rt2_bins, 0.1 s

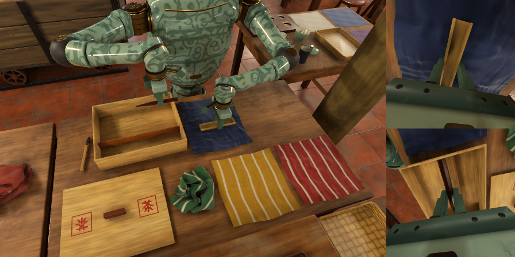R 403 -221 194, 1 0 -100, 100 -1 1, 14. L 445 16 34, 0 0 -100, -100 0 0, 31. Base. Camera 1003 -285 813, -57 19 -80, 28 96 3

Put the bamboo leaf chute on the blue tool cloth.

0 128 128 128 128 128 128 233 128 128 128 128 128 128 193 128 128 128
